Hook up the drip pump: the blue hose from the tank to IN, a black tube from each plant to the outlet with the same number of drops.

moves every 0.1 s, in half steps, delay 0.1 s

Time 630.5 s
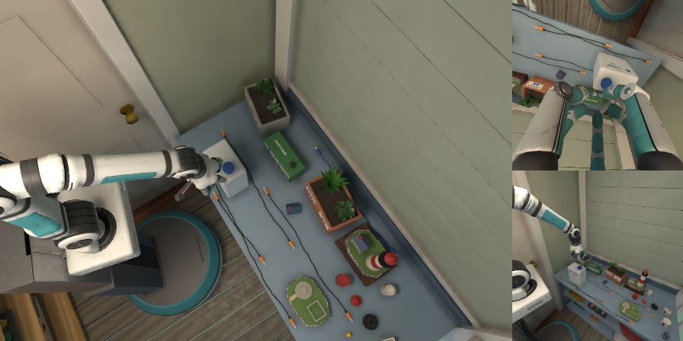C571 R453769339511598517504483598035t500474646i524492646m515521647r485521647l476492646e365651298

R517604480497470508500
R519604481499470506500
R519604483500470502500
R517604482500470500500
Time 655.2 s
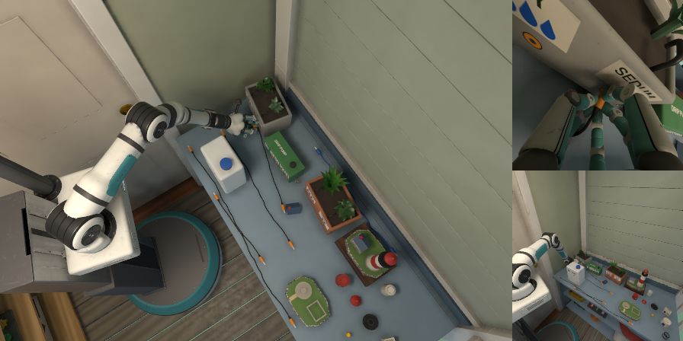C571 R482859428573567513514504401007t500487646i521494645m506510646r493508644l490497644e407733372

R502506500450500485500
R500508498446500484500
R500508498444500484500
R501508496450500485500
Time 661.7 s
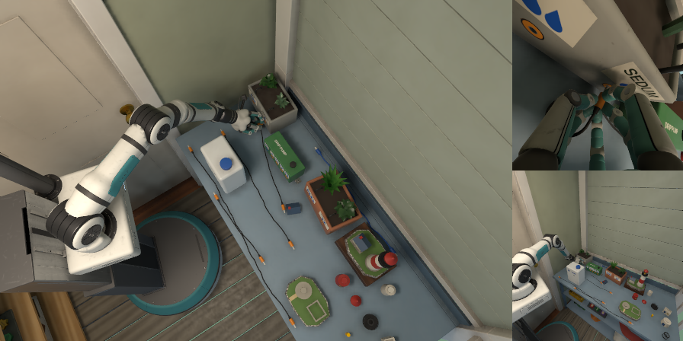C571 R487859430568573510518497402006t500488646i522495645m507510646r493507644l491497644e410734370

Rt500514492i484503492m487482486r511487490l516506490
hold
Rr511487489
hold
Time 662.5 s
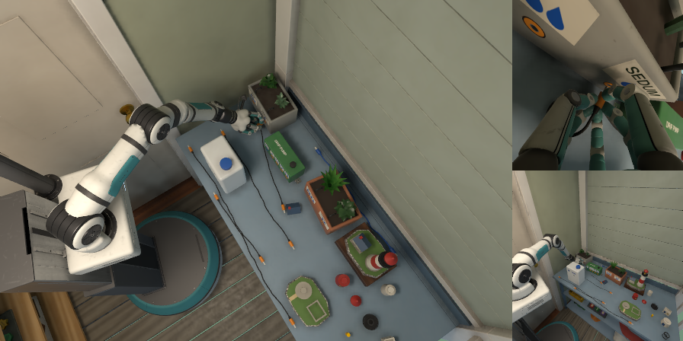C571 R487859430567573510518497402007t500487646i522494645m507510647r494507644l491496644e410734370

hold
Rt500513493i487503493m488484488r510489491l514505491
R496496497t500512494i489503494m489485490r508490493l512504493
R494496497t500511494i490502494m490487490r507491493l511504493
R496498497t500510494i491502495m491487491r507492494l510504494
R500498498t500509494m491488491r507493494l509504494
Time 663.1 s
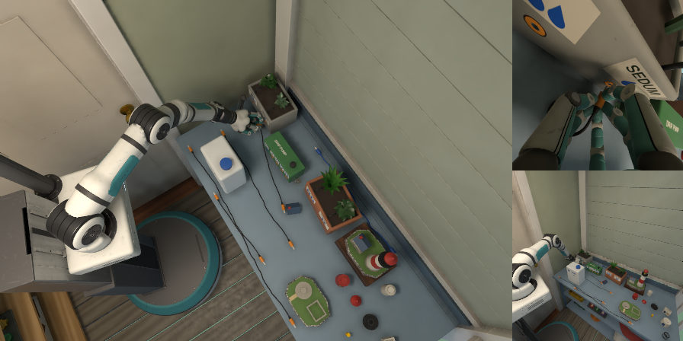C571 R486859430567573510518497402008t500487647i523494645m507510647r493507645l490496645e409733370

Rt500503497i494501498m496495495r502499497l502501497
R500496498t500495499i497500500m503504498r496507500l493498500
Rt500491500i499500502m506508500r493511502l488497502
Rt500491501m507509501r493511503l488497503
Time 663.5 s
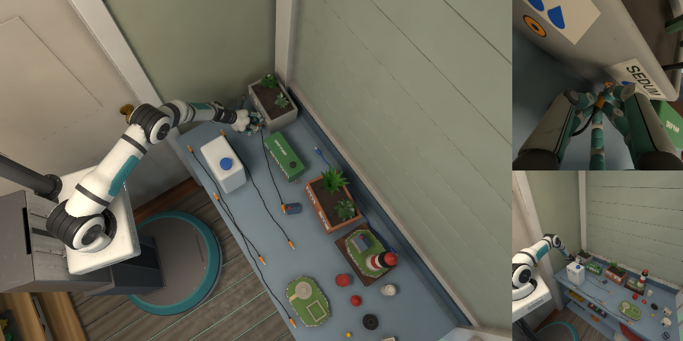C571 R486859430567573510518497402013t500484646i522493645m508512645r492510644l487496644e409733370

Ri501499501m505507501l490497502
Rt500498500m502503500r498503501l496499501
Rl499500500
R496496497l501500500
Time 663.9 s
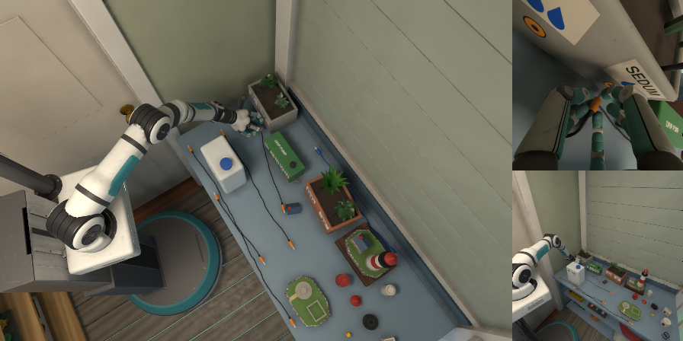C571 R486859430567573510518497402031t500477647i522493647m514519646r486519647l477493647e409733370

R492490497
R484482496t500499500i501500500m501501500r500501500l500499500
R479474495
R471470492t500498500i502500500m501502500r499502500l498500500
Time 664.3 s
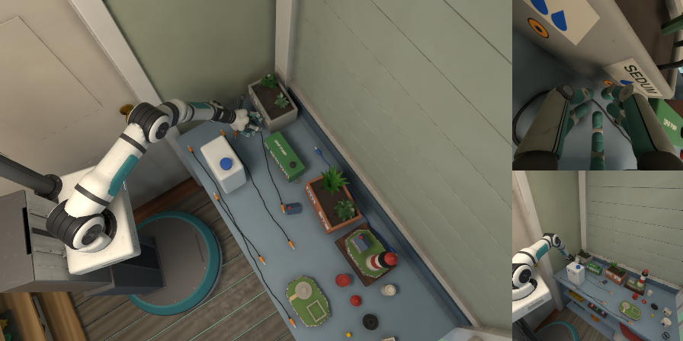C571 R484857430567573510518497402031t500476646i522493646m514519646r486519647l477492647e408729371

R467464493
R471466494
hold
R497494495
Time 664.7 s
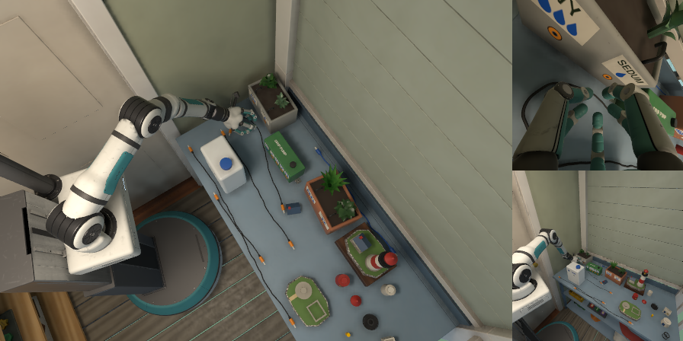C571 R478850429567573510518497402035t500475646i524492646m515521646r485521647l476492647e406722371

hold
hold
R490480497502502500500
R482464497506508503500
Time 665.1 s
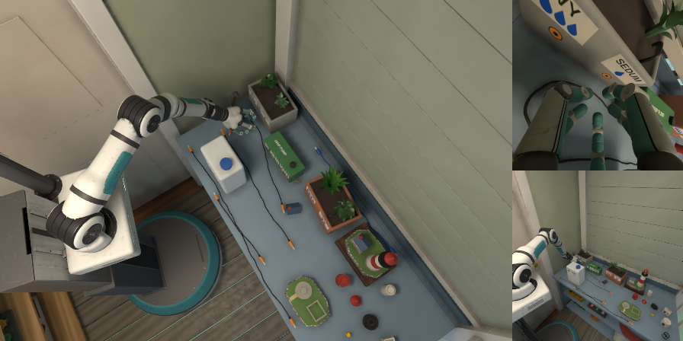C571 R479851429567573510518497402035t500475646i524492647m515521646r485521647l475492647e406722371

R478466499514526504500
R480480499521544505500
R480490501525552508500
R478492501527556508500
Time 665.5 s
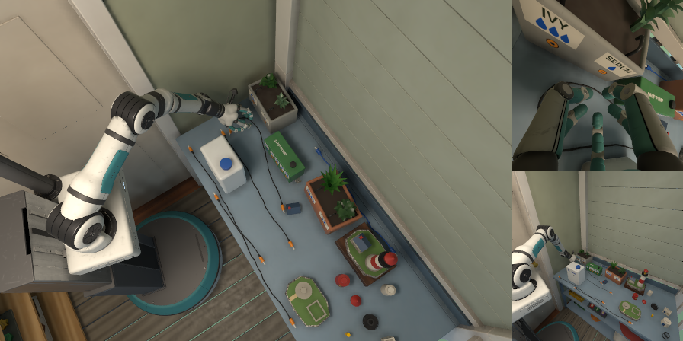C571 R474845429566575503494509401035t500475646i524492647m515521646r485521647l475492647e402717372

R476494501527558508500
R476496501527556510500
R477496503525556510500
R477496503525558510500
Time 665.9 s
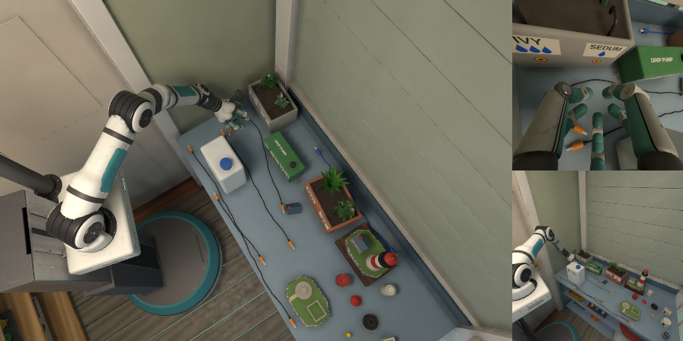C571 R469844429560580492452527416035t500475646i524492647m515521646r485521647l475492647e400719373

R478498501525558512500
R480498501523556511500
R480498501520558513500
R480500499520558513500
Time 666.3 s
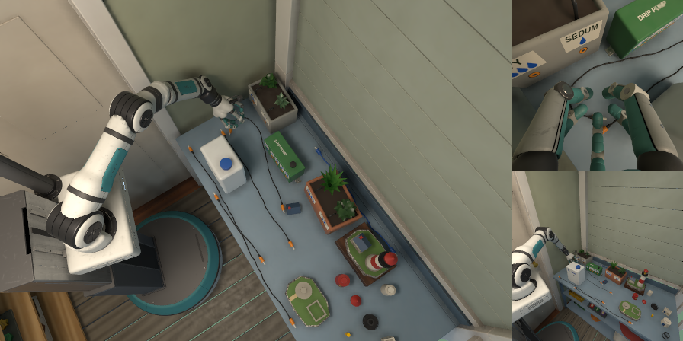C571 R464844430547587483420534451035t500475646i524492647m515521646r485521647l475492647e401721374

R480500499520558515500
R480500499520558517500
R482502499518558517500
R482504499516558518500
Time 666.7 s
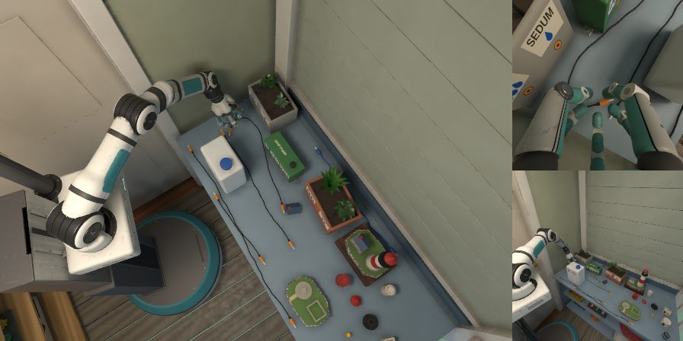C571 R459845431528594480404527496035t500475646i524493647m515521646r485521647l475492647e404724372

R482506499513556520500
R484504500511554520500
R486506498509546520500
R490508499508538515500
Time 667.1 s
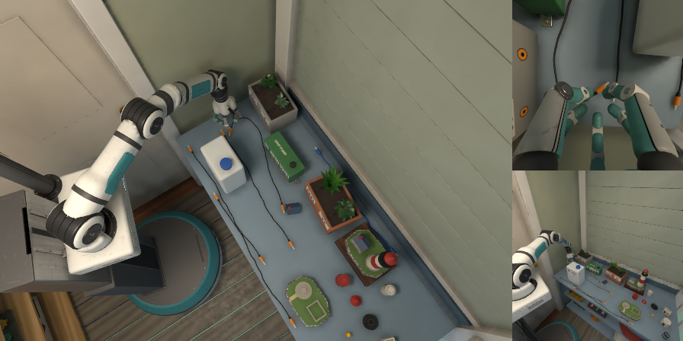C571 R455847431508598481407514534035t500475646i524493647m515521646r485521647l475492647e407727371

R492518497504524511500
R492526497501510506500
R494518497
hold
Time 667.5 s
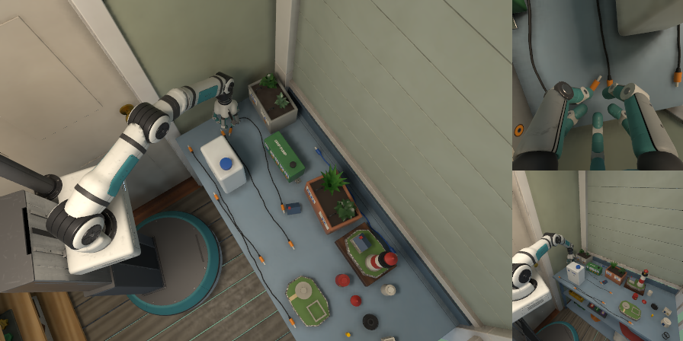C571 R453852431496599484415505552035t500475646i524493647m515521646r485521647l475492647e410733370

hold
hold
hold
hold
R507520491
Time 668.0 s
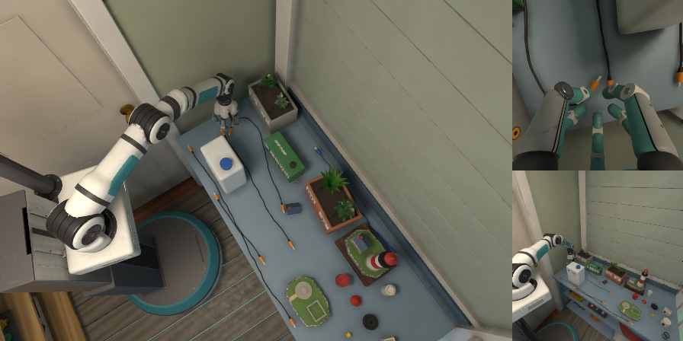C571 R453852431496599484414505552035t500475646i524493647m515521646r485521647l475492647e409733370

R514544484500498498500
R510550485
R503538494
R498526498
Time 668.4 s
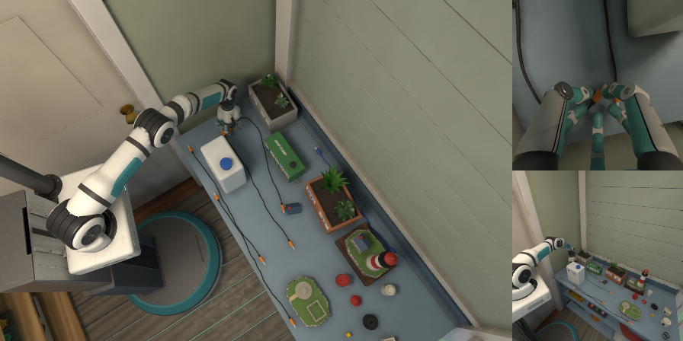C571 R455861430496599484414505551035t500475646i524493647m515521646r485521647l475492647e411739370

R498516498
R498510498
R498506498
R498504498
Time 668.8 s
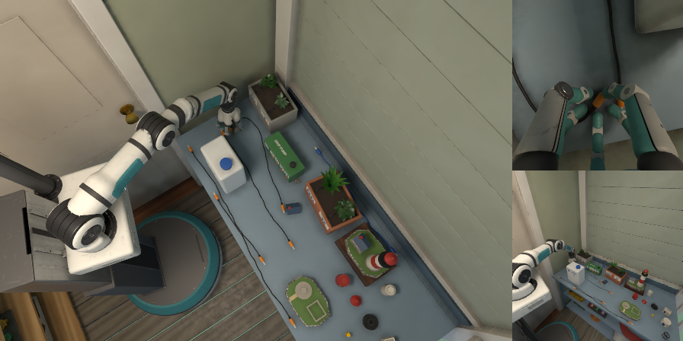C571 R455865430497599484414505551035t500475646i524492647m515521646r485521647l475492647e411745370

R498504498
R498504498
R498504498i499500500
hold
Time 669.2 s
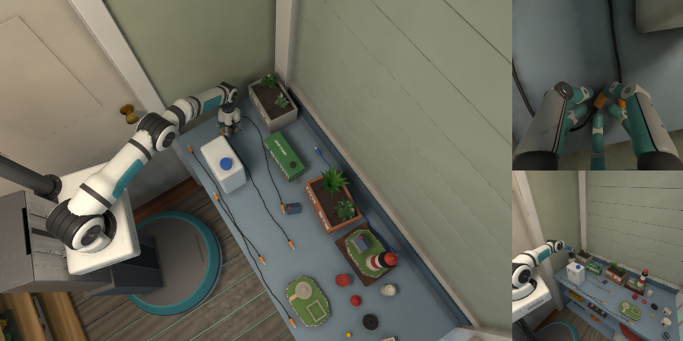C571 R456865430497599484414505551035t500475646i526492647m515521646r485521647l476492647e411746370

Ri498500500r499500500l500499500
hold
hold
Ri497501499
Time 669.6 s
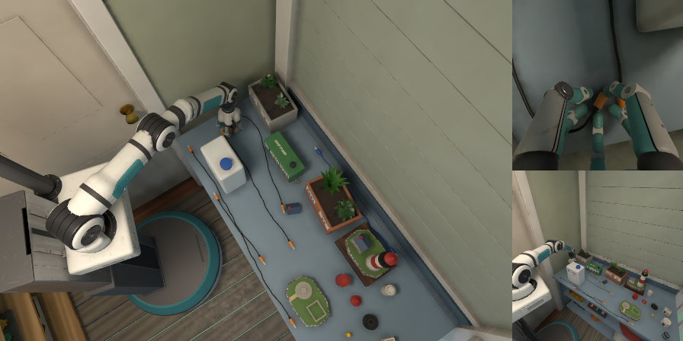C571 R456865430497599484414505551034t500475646i526491647m515521646r486521646l476492646e410746370

Ri496501499
Rt500501500i498501499m500499500r500499500l501500500
Rt500504500m498496500r502497500l504501500
Ri501500500
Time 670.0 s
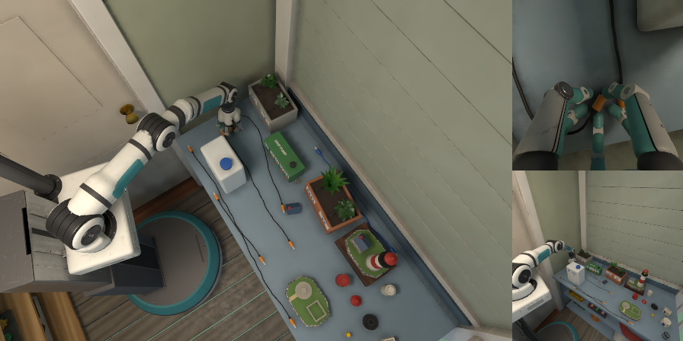C571 R456865430497599484414505551032t500476646i524492646m514520646r487520646l478492646e410746370

Rt500504501r501497501l503502501
Rt500504501m497496501r501497501l503502501
Rt500505500m497497500r501497500l503502500
Rt500506499m497496500r502496500l504502500
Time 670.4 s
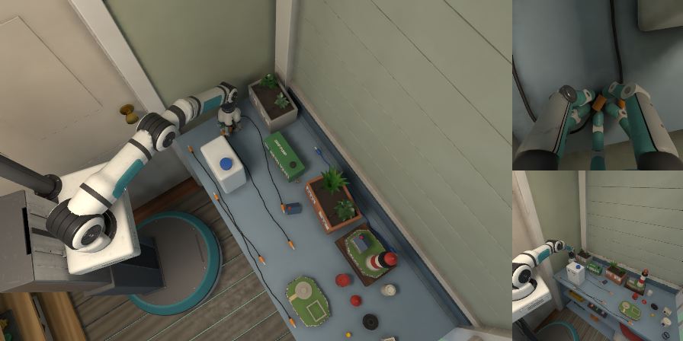C571 R456865430497599484414505551022t500481647i525492646m512516647r489516646l482494646e411746370

Rt500506499m496495499r502496500l504502500
Rt500505500m497496500l504501501
Rt500504500m497496500r499501500l504501500
Rt500501499i499500500m499499499r500499499l501500499
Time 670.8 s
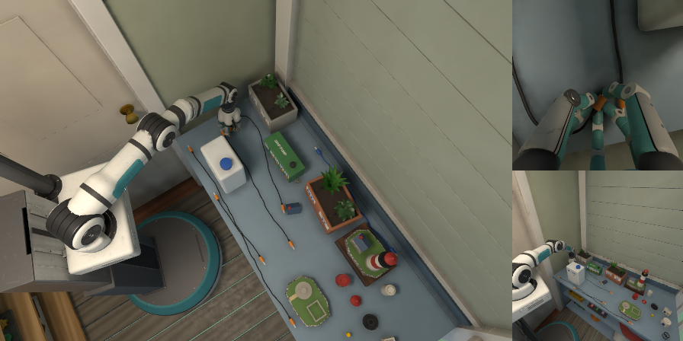C571 R456865430497599484414505551014t500486647i525492646m509512647r490514647l485495647e411746370

Rt500501498i497501499m498497497r502497498l502501498
hold
Ri498501499m498497498
hold
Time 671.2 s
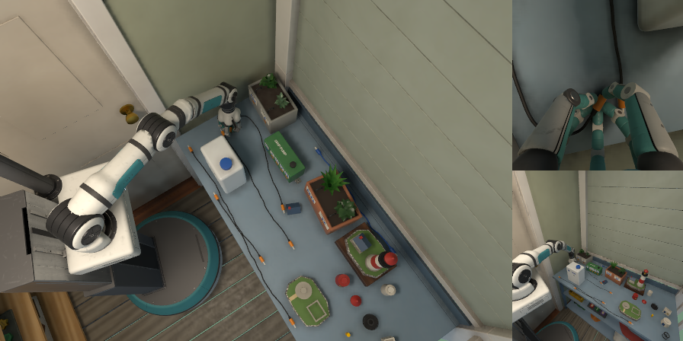C571 R456866430497599484414505551014t500486646i524492646m508512646r491513646l485495646e410746370

hold
R497494495t500503499i496502499m497496498r503496499l505502498
R497488495t500509496i488504495m492489493r507490494l512504493
R498482498t500515491i480507489m487482486r512483487l521507486
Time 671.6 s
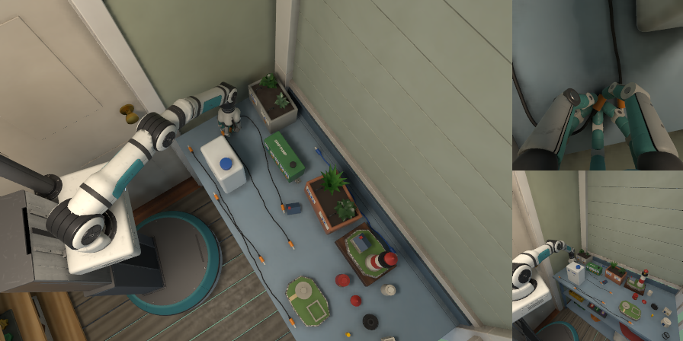C571 R455865430497599484414505551012t500487646i523492646m508512646r491512646l486495646e410745370

R498478498t500515491i479507488m487482485r512482486
R499476496t500512493i484505492m490485489r509486490l516506490
R498472498i486505493r509487491l515506491
R498470498i490503495m489485489l514507491
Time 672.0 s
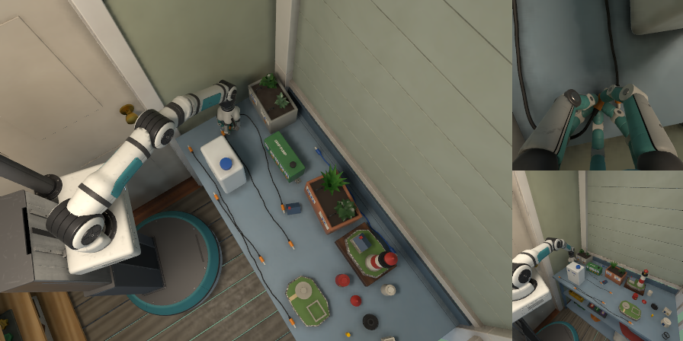C571 R455860430497599484414505551010t500488646i519494644m508511646r493511645l488495645e411740370

R500470498
R499482496
hold
Rm488485488r507487491
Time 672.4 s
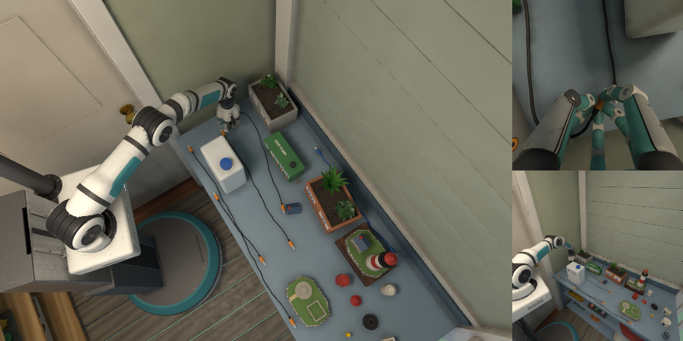C571 R455857430497599484414505551010t500488646i519494644m508511646r493511645l488495645e411736370

hold
R498494498
R503486496499494496500
R507478495497484492500
R511480496494468485500
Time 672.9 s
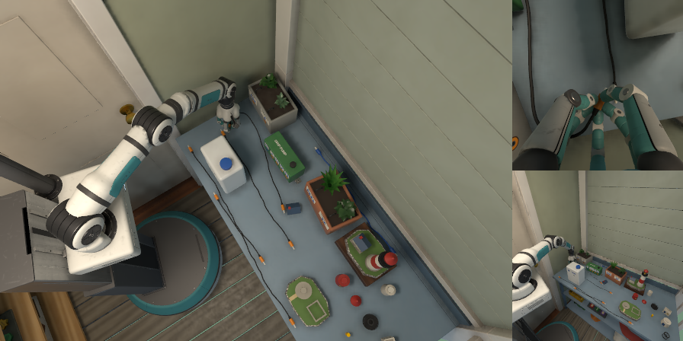C571 R456855430499599483412508548010t500488646i519494644m508511646r493511645l488495645e410734370

R513488494489454478500
R513494494485448476500t500513492i490504495m487484487r507485491l515508490
R513496494485446476500
R515498492483444477500t500515490i487505493m486482484r509483489l517509488
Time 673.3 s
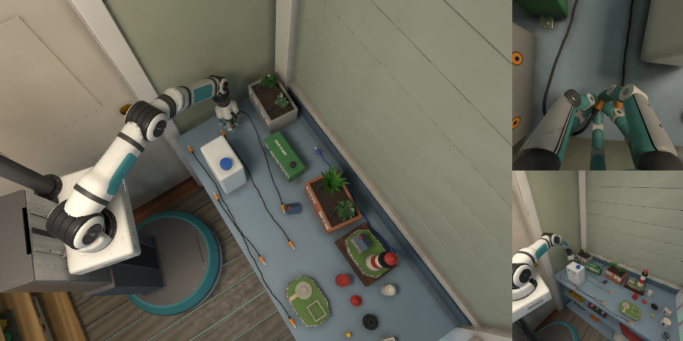C571 R459853429518596478404522520010t500488646i519494644m508511646r492511645l488495645e406731372

R515500492481442479500t500517489i485505492m485480482r510482487l519510486
R515500492481442481500t500515490i487505493m486482484r509483488l517510487
R515500492480442483500t500517489i485505492m485480482r510482486l519510486
R517500492480444485500i484505491m484479481r511481485l520510485
